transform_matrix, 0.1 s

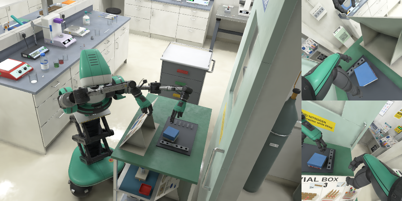R 516 195 309, -1 16 -99, 97 24 3, 26, tips 15 27 125, 24 67 125, 7 68 125, -10 40 66, -22 39 59. L 541 440 192, -1 -2 -100, -47 88 -1, 96, tips 15 12 123, 24 -106 124, 7 -106 125, -10 -40 66, -21 -39 59. Base. Camera 1619 -602 1386, -65 48 -58, 54 84 9
right matrix: -0.242 0.970 -0.007 0.516 0.958 0.240 0.160 0.195 0.157 0.032 -0.987 0.309; gripper: 0.026; thumb: 0.015 0.027 0.125; index: 0.024 0.067 0.125; middle: 0.007 0.068 0.125; ring: -0.010 0.040 0.066; little: -0.022 0.039 0.059
left matrix: -0.883 -0.469 -0.009 0.541 -0.469 0.883 -0.017 0.440 0.016 -0.011 -1.000 0.192; gripper: 0.096; thumb: 0.015 0.012 0.123; index: 0.024 -0.106 0.124; middle: 0.007 -0.106 0.125; ring: -0.010 -0.040 0.066; little: -0.021 -0.039 0.059
base: 0.000 0.000 0.000

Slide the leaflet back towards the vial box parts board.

right matrix: -0.242 0.970 -0.007 0.512 0.958 0.240 0.160 0.196 0.156 0.032 -0.987 0.320; thumb: 0.015 0.027 0.124; ring: -0.010 0.041 0.065; little: -0.021 0.039 0.059
left matrix: -0.884 -0.468 -0.012 0.539 -0.468 0.884 -0.015 0.444 0.017 -0.008 -1.000 0.200; thumb: 0.015 0.013 0.123; index: 0.024 -0.105 0.124
